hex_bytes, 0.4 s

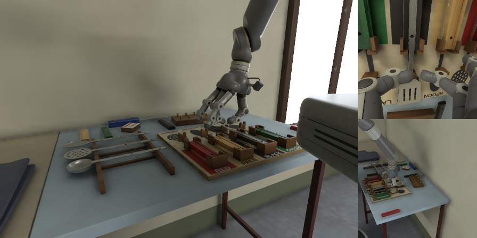R 157 193 661, -22 97 -10, -87 -24 -44, 11, tips 0 -19 158, 30 96 175, 0 16 161, -30 97 175. Camera 248, -1 26 97, 100 2 0

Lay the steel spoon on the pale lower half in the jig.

646CE48DF896915349E7B8008008008008DA7738007EE7FC800901756
